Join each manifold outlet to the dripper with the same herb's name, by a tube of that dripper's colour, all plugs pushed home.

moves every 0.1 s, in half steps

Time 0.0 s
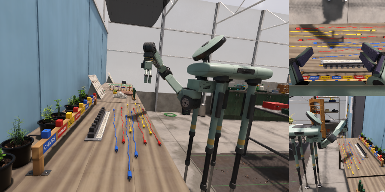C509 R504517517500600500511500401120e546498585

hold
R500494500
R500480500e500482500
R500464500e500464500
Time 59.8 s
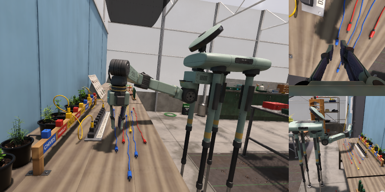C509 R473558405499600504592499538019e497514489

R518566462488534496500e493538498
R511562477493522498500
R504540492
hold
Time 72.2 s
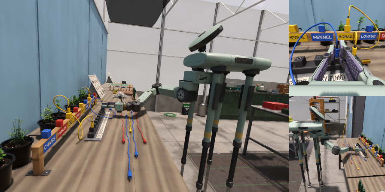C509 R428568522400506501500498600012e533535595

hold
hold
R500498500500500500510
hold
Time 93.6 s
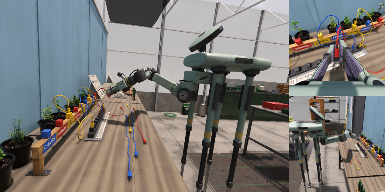C509 R442538495415548521524500597012e512502568

R459514562509478550500
R460530555507476549500
R461548550504476547500
R464574541502478542500
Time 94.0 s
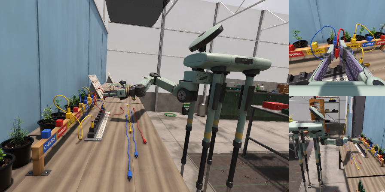C509 R434545506402516507508500600012e522512583

R470592528500480534500
R478592516500486523500
R487572505
R496538499501498504500
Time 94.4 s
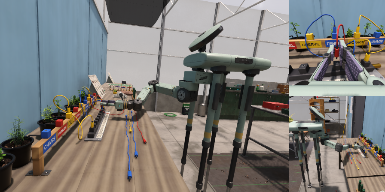C509 R430562509400503499499500600012e524529588

hold
R500502500500500500500
hold
hold
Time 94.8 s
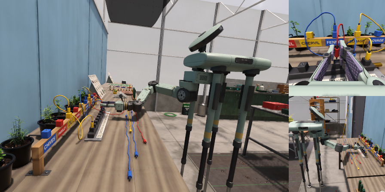C509 R430562509400503499499500600012e524530588

hold
hold
hold
hold
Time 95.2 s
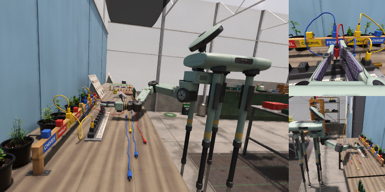C509 R430562509400503499499500600012e523530588

hold
hold
hold
hold
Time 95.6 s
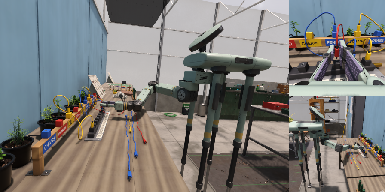C509 R430562509400503499499500600012e523530588

hold
hold
hold
hold
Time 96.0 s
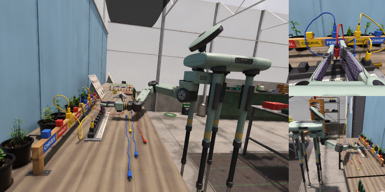C509 R430562509400503499499500600012e523530588

hold
hold
hold
R498506501501500497500
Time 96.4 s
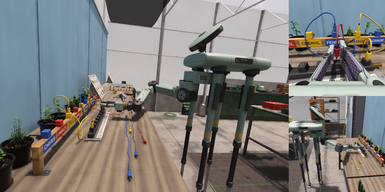C509 R430562509400503499499500600012e523530588

R496512501502500495500
R496516501
R498518501
R500522500
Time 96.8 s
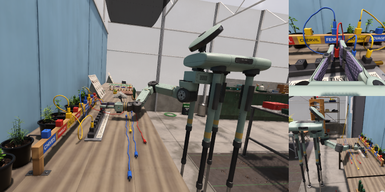C509 R430566509400505499499499600012e523531588

R500526500
R500530500
R500532500
R500534500
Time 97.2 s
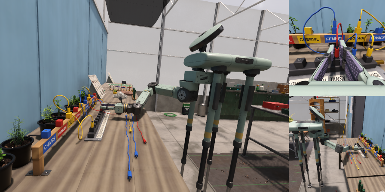C509 R430567509400501499499499600012e523534587

R498538501
R498540501
R498538501
hold
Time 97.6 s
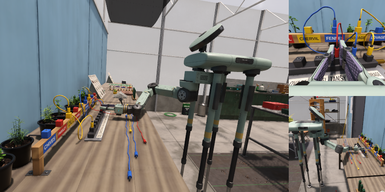C509 R430568509400500499499499600012e522536587

hold
R498528501
R498518501
R498506501
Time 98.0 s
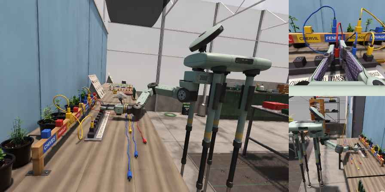C509 R430568509400502499499499600012e522535587

R498496501
hold
R500496500
hold
hold
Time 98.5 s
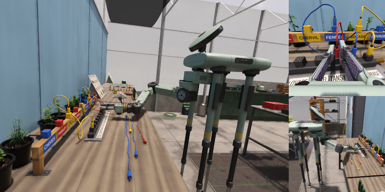C509 R430568509400505499499499600012e523533588

R500500500
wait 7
R500500500500500500510
hold
hold
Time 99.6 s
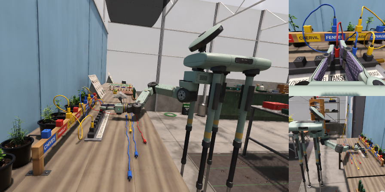C509 R430568509400505499499499600013e523533588

hold
hold
hold
R524494502
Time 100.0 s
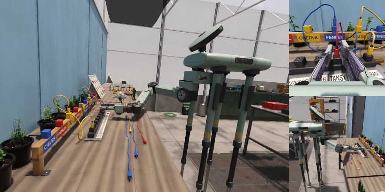C509 R430568509400505499499499600022e523533588

R544484503
R541464502500496500497
R521442505499492498500
R512422510501478496500
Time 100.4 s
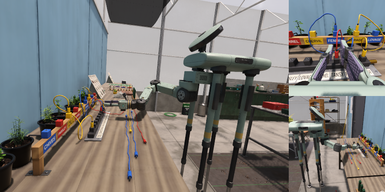C509 R437559510400506495495499600019e528528591

R513410519500462494500
R516420526500450489500
R515442531503448486500
R514460538507446485500
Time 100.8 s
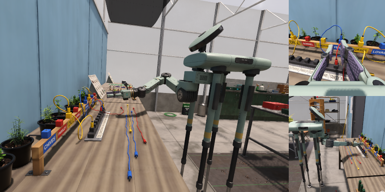C509 R439545514406512468467500595019e551510600

R512470540509446484500
R511478547510446481500
R511484549514448480500
R511490554518450481500
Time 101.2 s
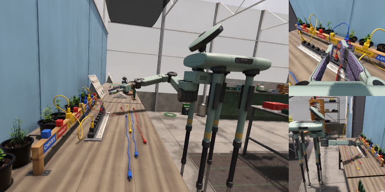C509 R442540524430529435432500574019e565506602

R512496555521452482500
R510500558525454480500
R509502561529456481500
R510504562532456482500e446488481
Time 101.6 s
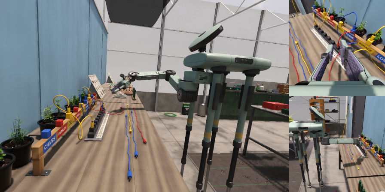C509 R445540536458549424413499548019e561503600

R509506567534458483500e441504483
R508512569537462485500e440508481
R508514569540464488500e443502478
R509518571543466491500e442498476
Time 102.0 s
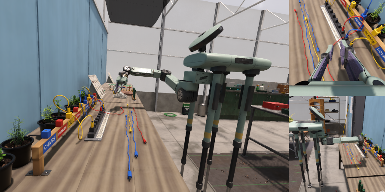C509 R447541548481569430404500526019e549504597

R508518576546466492500e446498475
R507522578547468494500e453498476
R506524576548470498500
R506526575547470500500
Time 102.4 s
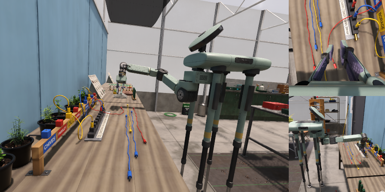C509 R450545564498588452400500504019e541503593

R504530577547470502500
R504538577549468506500e494494494
R504548575548468508500e506504504
R502568571544468510500
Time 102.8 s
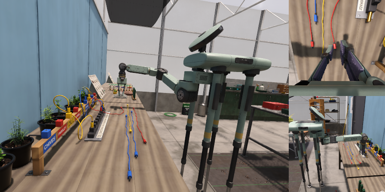C509 R451554581502599487402500480019e540501591

R502582559538470510500e518524521
R502584540524478508500e514544527
R500570519512488504500e507542521
R499540504
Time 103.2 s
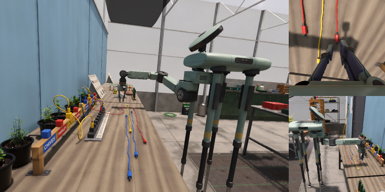C509 R452569589499600502406500467019e542508595

R500516500503498501500
hold
hold
R509532478
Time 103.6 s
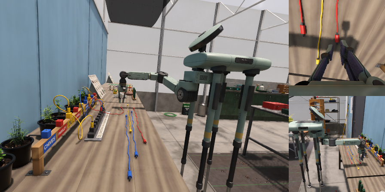C509 R452570588499600503406500466019e543508596

R517562458497498499500
R514564463
R503540486
R499522498
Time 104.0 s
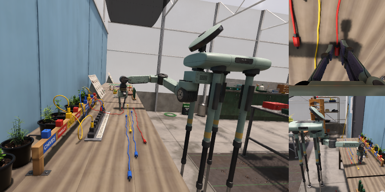C509 R454581582499600502406500465019e543512597

R500514500
hold
hold
hold
R500500500500500500481
